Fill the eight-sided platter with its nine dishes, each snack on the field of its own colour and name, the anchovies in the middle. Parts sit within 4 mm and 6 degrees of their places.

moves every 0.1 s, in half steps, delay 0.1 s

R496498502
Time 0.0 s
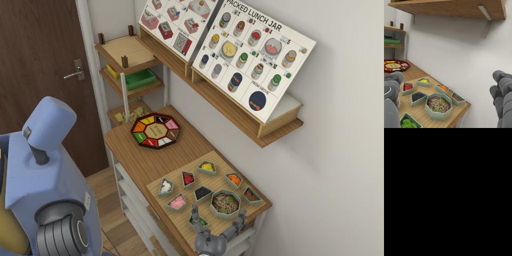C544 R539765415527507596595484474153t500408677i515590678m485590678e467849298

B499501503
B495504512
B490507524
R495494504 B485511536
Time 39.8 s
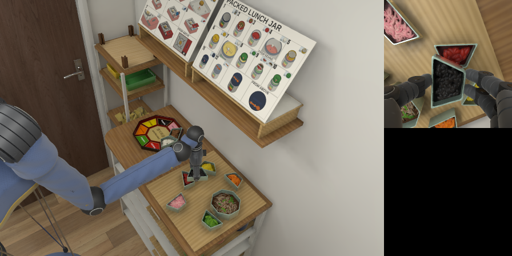C544 R519816505505600502500498600054t500462676i515538678m485538678e409798447

R467496576504566505500
R467496576504566505500
R467496578503564503500t500516496i500487497m500486497
R467494578503564503500
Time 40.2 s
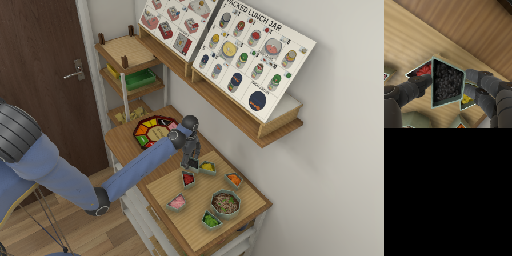C544 R511816524503600502553497585054t500462676i515538678m485538678e415797446

R467496576502564504500i500488497m500487497
R468496576502566504500i500488498
R468496576502566504500
R467494578502566504500
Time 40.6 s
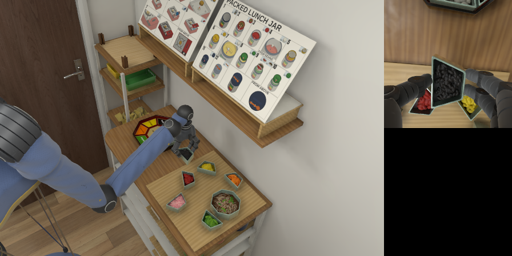C544 R506816539502600500583498555054t500462676i515538678m485538678e420795448

R467494576502566504500
R467494576501566502500
R466496575501566502500
R467494576503564501500
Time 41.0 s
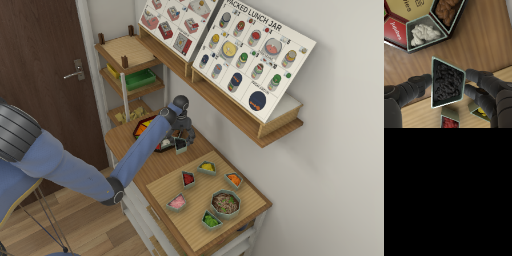C544 R498816557500600499600500503054t500462676i515538678m485538678e427790457

R467494576502566499500
R467494576502566499500
R468496574502564499500
R467496576503566501500
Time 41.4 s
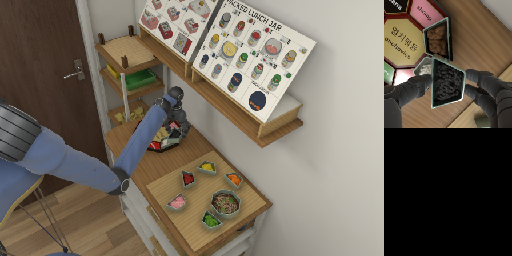C544 R492816574500600499589500455054t500462676i515538678m485538678e432784466

R467494576503566501500
R467494576502564499500
R465494577500564500500
R467494576500566500500
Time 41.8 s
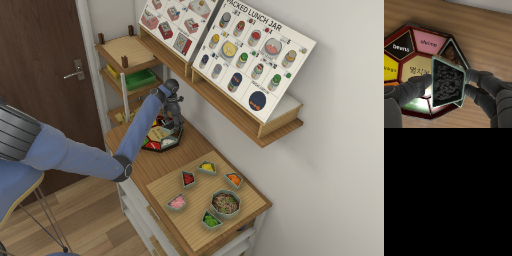C544 R486816589500600499563500422054t500462676i515538678m485538678e433779476

R468494576502566499500
R466494575502566499500
R466494575502564499500
R468496574502562499500
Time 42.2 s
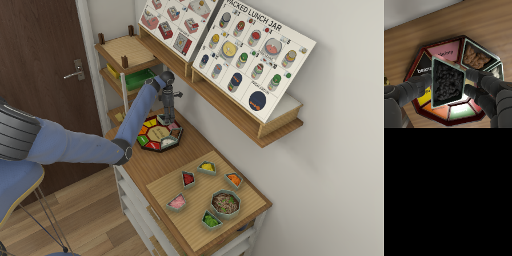C544 R479816606499600499518499402054t500462676i515538678m485538678e431770491

R471506566502556499500
R476518551500544500500
R484526528499526498500
R491522510501512497500
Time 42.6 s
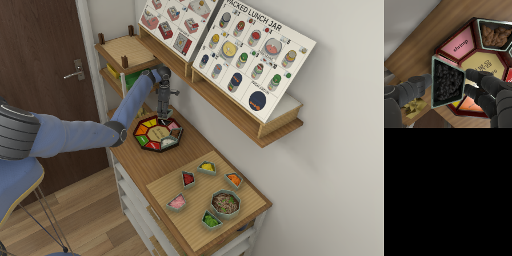C544 R474820619499600499480499402054t500462676i515538678m485538678e424759507

R497512499
hold
hold
hold
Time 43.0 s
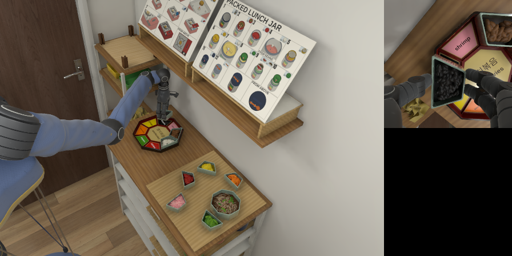C544 R474823619500600500477500403054t500462676i515538678m485538678e421758510

R497504499
R499512498
R499522498500498500500
R498526496
